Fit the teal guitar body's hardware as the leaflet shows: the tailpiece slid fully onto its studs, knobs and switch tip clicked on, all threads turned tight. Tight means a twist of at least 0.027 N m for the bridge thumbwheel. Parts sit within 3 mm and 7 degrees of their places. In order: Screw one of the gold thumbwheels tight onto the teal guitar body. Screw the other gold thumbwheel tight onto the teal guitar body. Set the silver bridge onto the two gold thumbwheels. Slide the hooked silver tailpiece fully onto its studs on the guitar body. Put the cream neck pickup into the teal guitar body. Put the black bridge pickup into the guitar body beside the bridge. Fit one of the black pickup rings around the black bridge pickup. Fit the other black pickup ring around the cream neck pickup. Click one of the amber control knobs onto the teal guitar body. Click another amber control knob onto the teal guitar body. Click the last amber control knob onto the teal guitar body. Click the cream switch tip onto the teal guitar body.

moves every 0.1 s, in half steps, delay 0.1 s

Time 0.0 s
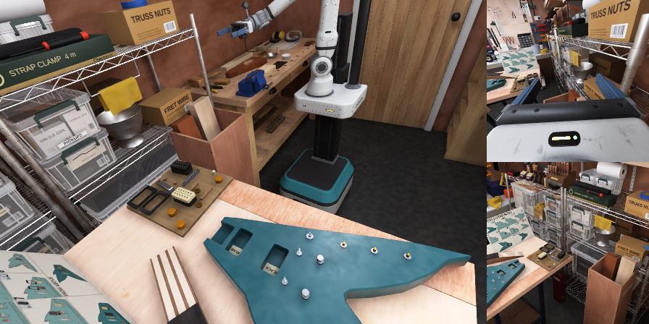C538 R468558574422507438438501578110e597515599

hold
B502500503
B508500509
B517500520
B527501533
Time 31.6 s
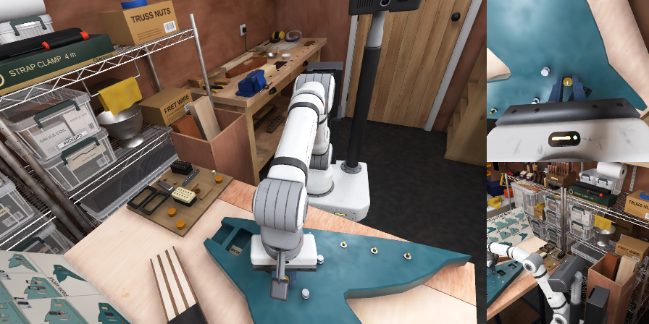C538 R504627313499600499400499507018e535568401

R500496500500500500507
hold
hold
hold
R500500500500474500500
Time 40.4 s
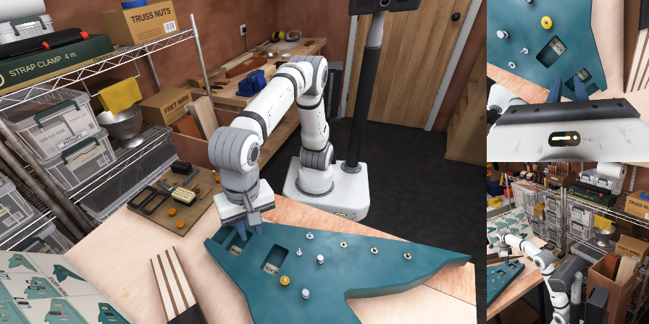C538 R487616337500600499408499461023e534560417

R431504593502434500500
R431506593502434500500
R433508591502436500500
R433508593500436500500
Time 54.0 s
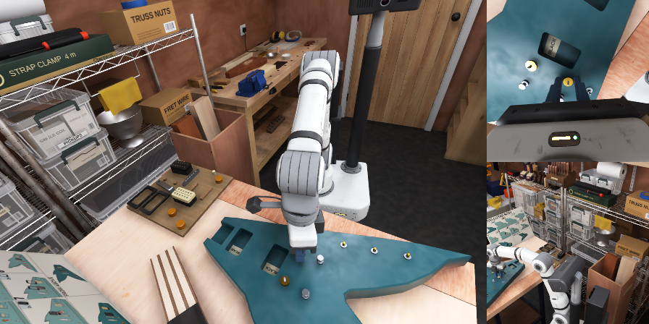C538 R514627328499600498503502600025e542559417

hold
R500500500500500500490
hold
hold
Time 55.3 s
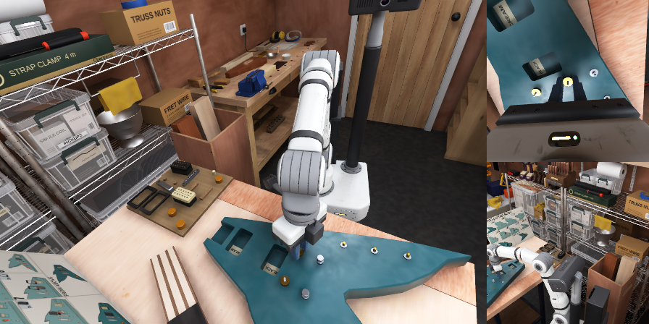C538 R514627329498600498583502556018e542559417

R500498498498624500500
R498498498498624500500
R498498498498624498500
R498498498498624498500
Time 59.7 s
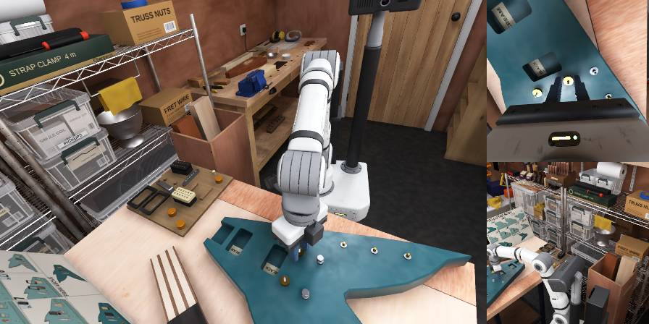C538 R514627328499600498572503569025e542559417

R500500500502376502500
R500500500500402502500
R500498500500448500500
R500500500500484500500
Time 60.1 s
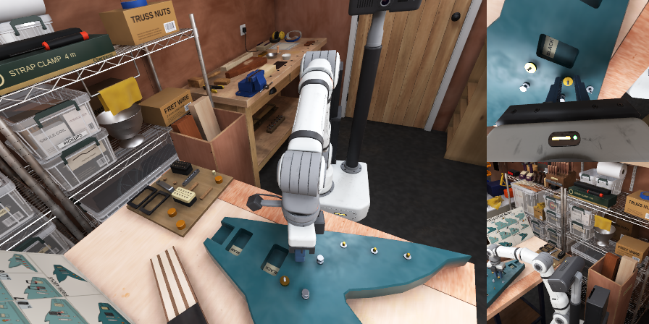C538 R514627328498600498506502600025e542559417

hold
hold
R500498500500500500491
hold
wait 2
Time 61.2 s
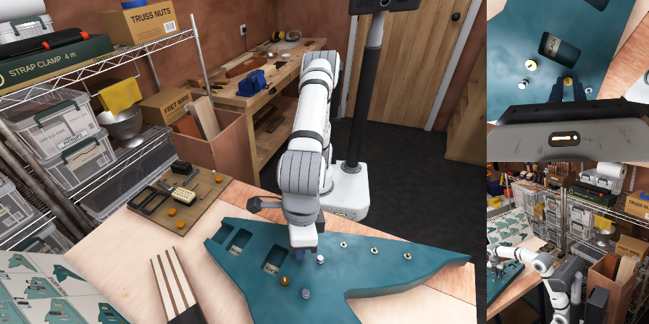C538 R514627328499600498503502600018e542559417

R500500500498548500500
R500500500498592500500
R500500500498618498500
R500500500500624498500
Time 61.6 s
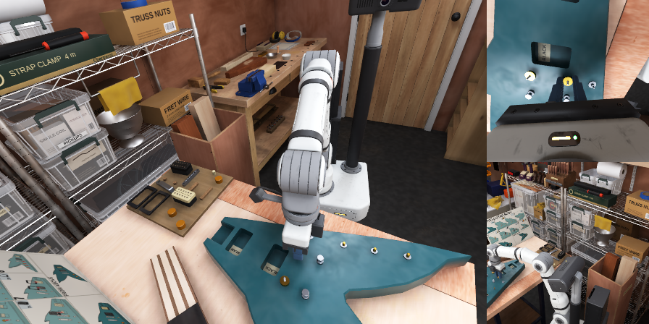C538 R514627329498600498543503590018e542559417

R500500500500624498500
R500500500500624500500
R500500500498624500500
R500500498498624498500
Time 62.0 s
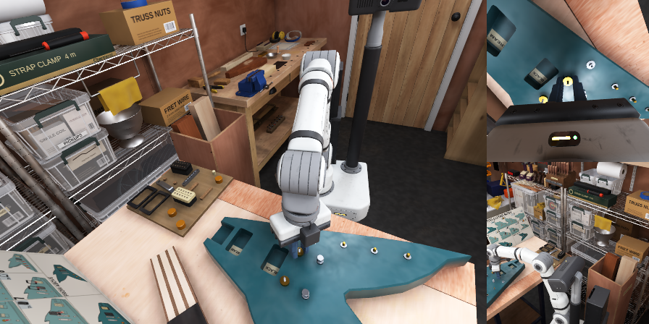C538 R514627329498600498596502526018e542559417

R498500498498624498500
R498500500500624498500
R498500500500624500500
R498500500498624500500
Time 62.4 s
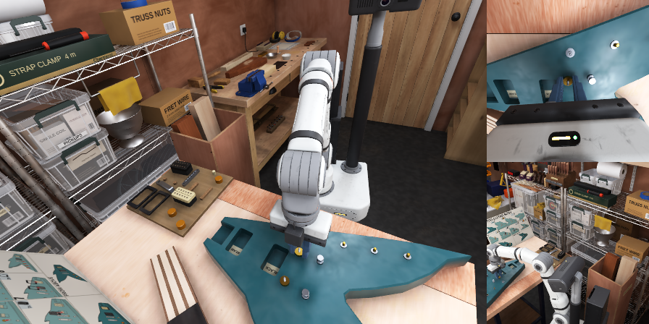C538 R515627329499600499577500436018e542559417

R498500500498624500500
R498500500498624498500
R498500500500624498500
R498500500500624500500
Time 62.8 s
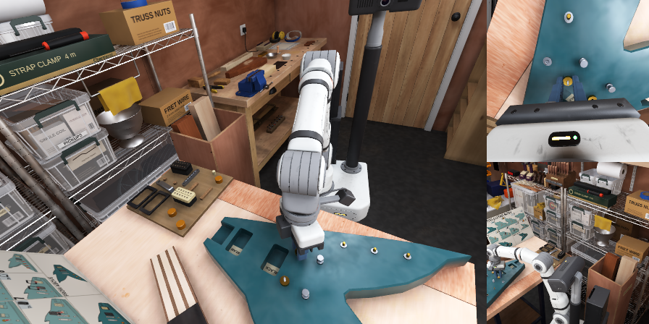C538 R515627328499600498512498401018e542559417

R498500500500624500500
R498500500498624500500
R498500500498624500500
R498500500498622500500
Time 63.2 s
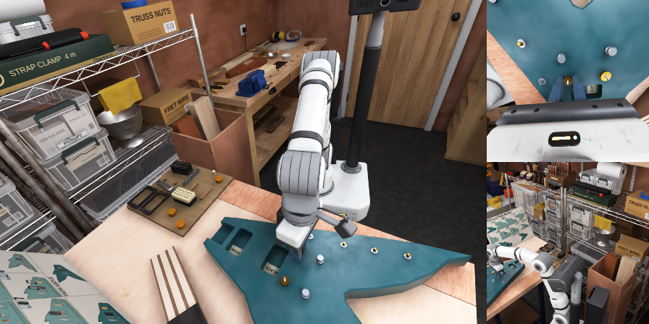C538 R515627328499600498433498426018e542559417

R498500500500622500500
R498500500500616500500
R498498500500578500500
hold
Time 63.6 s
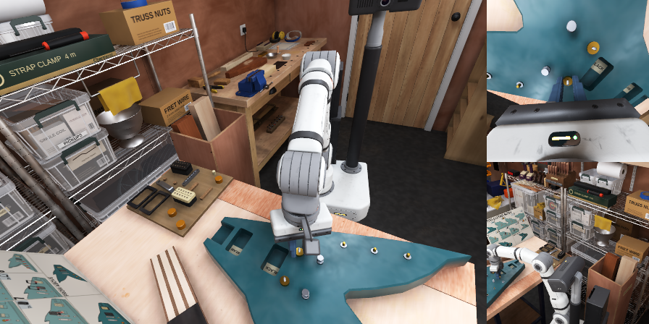C538 R514627328499600499400499501018e542559417

hold
hold
R500498500498500500507
hold
hold
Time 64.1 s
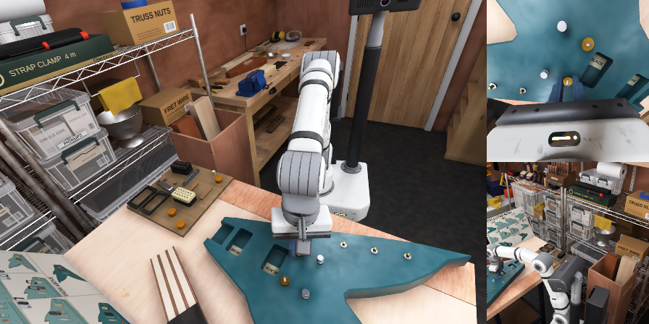C538 R514627328499600498400499504025e542559417

R500500500
R500500500500474500500
R500500500502428502500
R500500500502392502500
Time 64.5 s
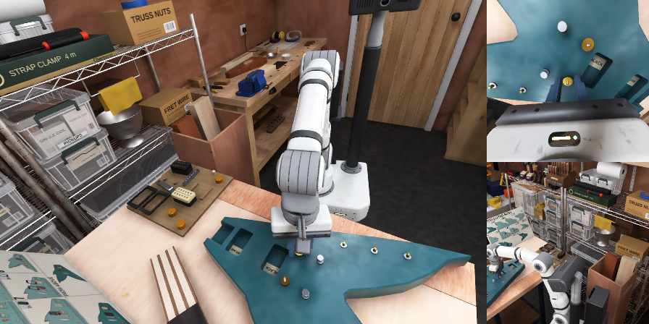C538 R514627328499600498400499493025e542559417

R500500500502378502500
R500500502500376500500
R500500500500376500500
R500500500500376500500
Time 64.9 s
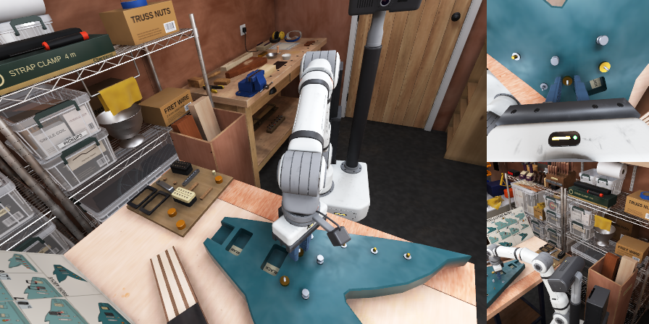C538 R514627328498600498430498428025e542559417

R500500500502376502500
R500500502502376502500
R500498500502376500500
R500498500500376500500
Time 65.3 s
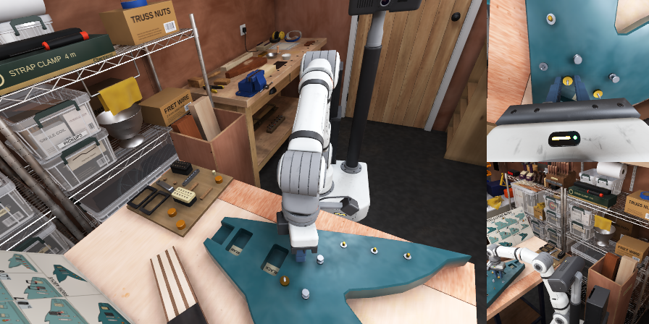C538 R514627328498600498519499402025e542559417

R500500500500376500500
R500500500500376502500
R500500500502376502500
R500500500502376502500
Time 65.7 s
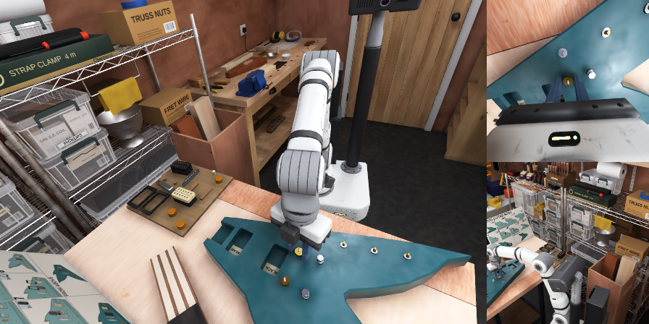C538 R514627328499600498587500451025e542559417

R500500500502376500500
R500500500500376500500
R500500500500378500500
R500498502500378502500
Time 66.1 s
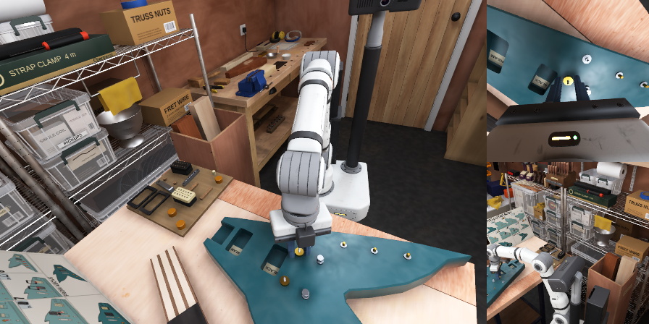C538 R514627328499600498597501523025e542559417

R500498500500376502500
R500500500500376502500
R500500500502376502500
R500500500502402502500
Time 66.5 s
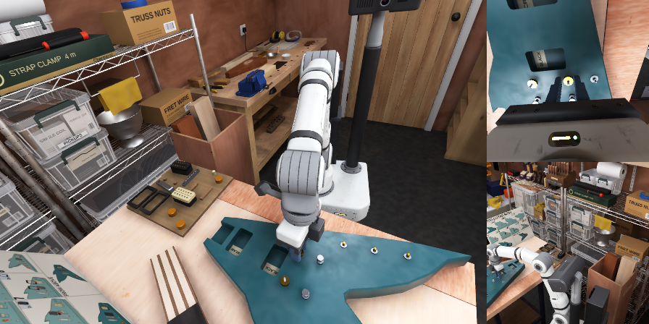C538 R514627328499600498546502589025e542559417

R500500500500446500500
hold
hold
hold
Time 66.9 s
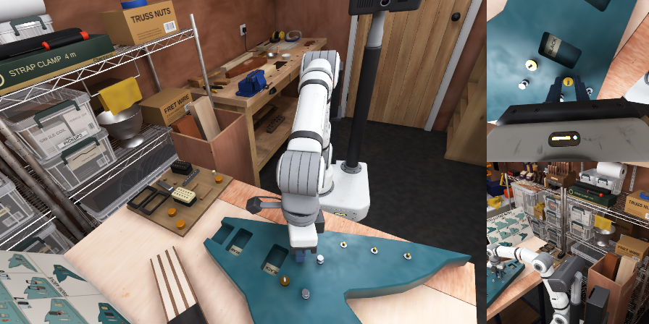C538 R514627328499600498503502600025e542559417

R500500500500502500491
hold
hold
hold
R500498500500508500500
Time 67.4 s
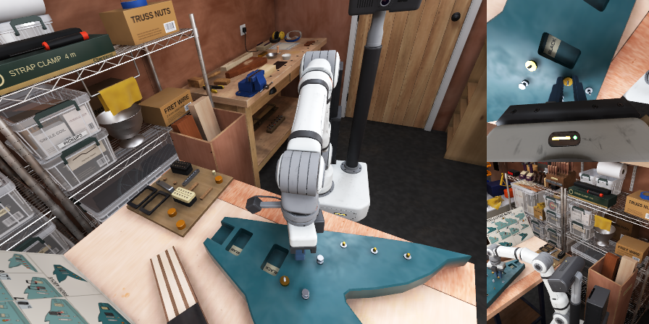C538 R514627328499600498504502600018e542559417

R500498500500546500497
R500498500500590500500
R500498500500618500500
R500498498498624498500
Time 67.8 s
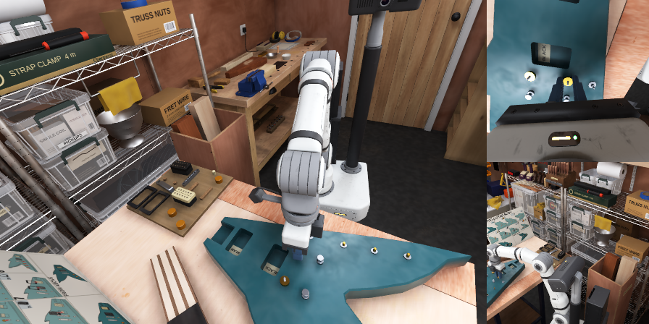C538 R514627329498600499552502585018e542559417

R500498498498624498500
R500498498498624500500
R500498498500624500500
R500498498498624500500
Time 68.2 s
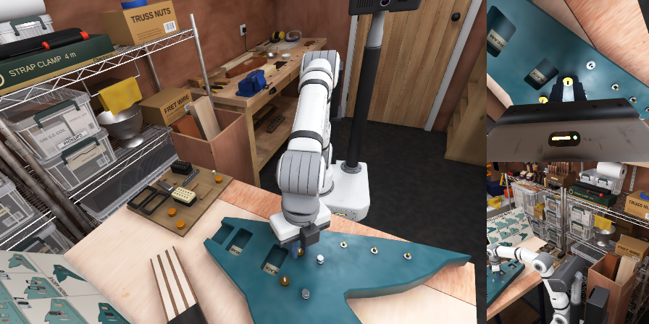C538 R514627329498600498596502526018e542559417

R500498498498624498500
R498498498498624500500
R498498498498624500500
R498498498498624500500
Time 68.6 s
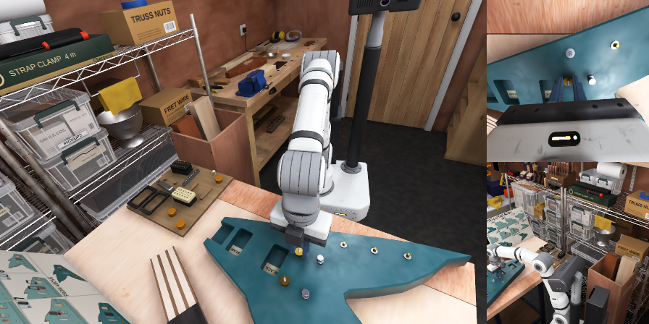C538 R515627329498600499577500436018e542559417

R498498498498624498500
R498498498498624498500
R498498500498624500500
R498498500498624500500
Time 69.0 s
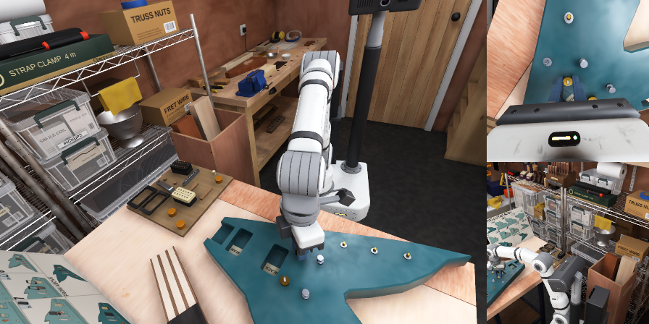C538 R515627328499600499512499401018e542559417

R498498500498624500500
R498498500498624500500
R498498500500624500500
R498498500500624500500
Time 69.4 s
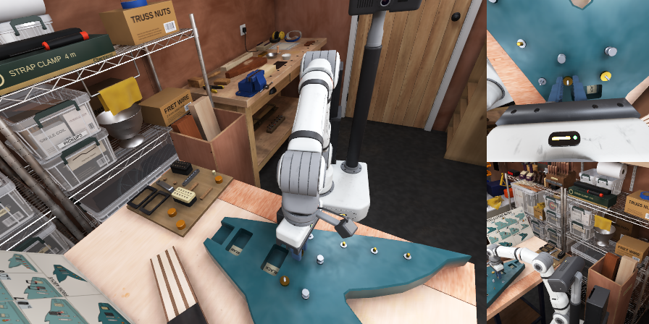C538 R514627328499600498426498433019e542559417

R500500500498624500500
R500500500498616500500
R498500500498576500500
R500500500500532500500
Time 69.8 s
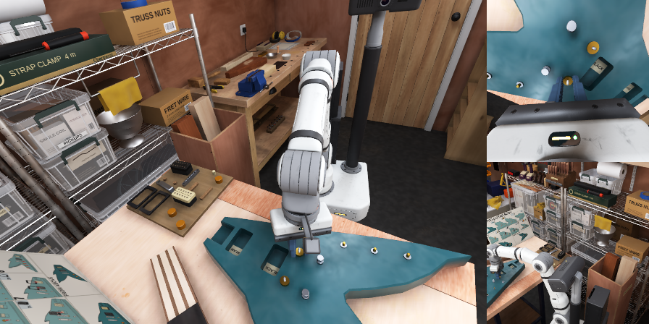C538 R514627328499600498400499497019e542559417

hold
hold
R500500500500502500510
R500500500500502500506
hold
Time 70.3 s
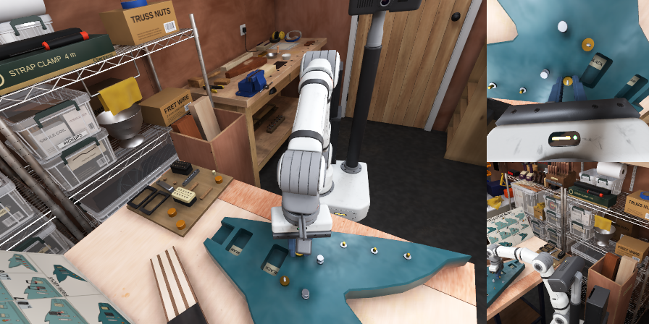C538 R514627328499600498400499504019e542559417

hold
R500500502500492500500
R500500500500452500500
R500498500502406500500
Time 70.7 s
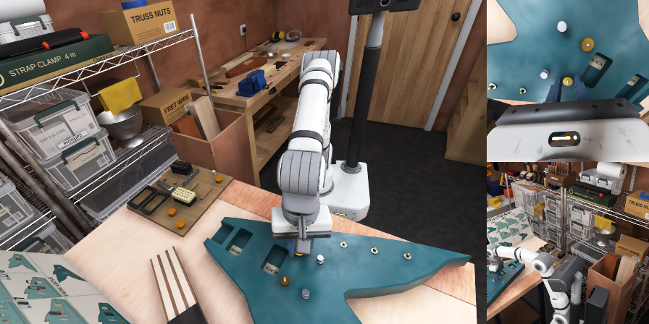C538 R514627328499600498400499503025e542559417

R500498500502380502500
R500500500500376502500
R500500500500376500500
R500500500502376500500
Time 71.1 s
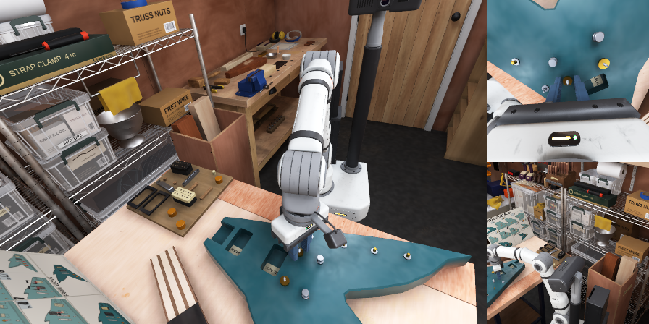C538 R514627328498600498424497435025e542559417

R500500500502376502500
R500498502500374502500
R500498502500374500500
R500500500502384500500
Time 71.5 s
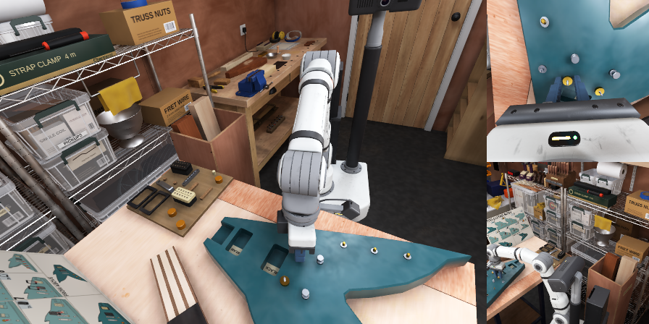C538 R514627328498600498510498401025e542559417

R500502498502424500500
R500500500500468500500
hold
hold
